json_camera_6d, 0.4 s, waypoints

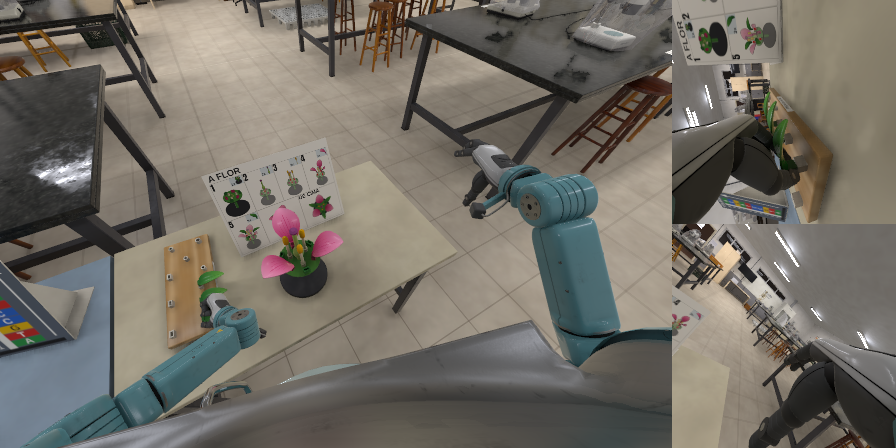R 295 -108 567, -2 14 99, -5 -99 14, 96, tips 15 -12 123, 21 106 124, 4 106 125. L -378 272 707, -71 58 40, 35 78 -51, 4, tips 15 -33 124, 16 -60 125, 6 -44 72. Base. Head -13 53. Camera 1537, 0 -60 -80
{"right": {"position": [0.295, -0.108, 0.567], "rotation": [-0.999, 0.046, -0.025, -0.050, -0.989, 0.143], "gripper": 0.096, "thumb": [0.015, -0.012, 0.123], "index": [0.021, 0.106, 0.124], "middle": [0.004, 0.106, 0.125]}, "left": {"position": [-0.378, 0.272, 0.707], "rotation": [0.609, 0.229, 0.759, 0.346, 0.784, -0.515], "gripper": 0.004, "thumb": [0.015, -0.033, 0.124], "index": [0.016, -0.060, 0.125], "middle": [0.006, -0.044, 0.072]}, "base": [0.000, 0.000, 0.000], "head": [-0.228, 0.932]}

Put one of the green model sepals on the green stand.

{"right": {"position": [0.295, -0.108, 0.568], "rotation": [-0.999, 0.046, -0.025, -0.050, -0.989, 0.143], "gripper": 0.096, "thumb": [0.015, -0.012, 0.123], "index": [0.021, 0.106, 0.124], "middle": [0.004, 0.106, 0.125]}, "left": {"position": [-0.377, 0.256, 0.686], "rotation": [0.612, 0.226, 0.758, 0.340, 0.790, -0.510], "gripper": 0.000, "thumb": [0.017, -0.045, 0.121], "index": [0.017, -0.050, 0.121], "middle": [0.006, -0.044, 0.067]}, "base": [0.000, 0.000, 0.001], "head": [-0.228, 0.932]}
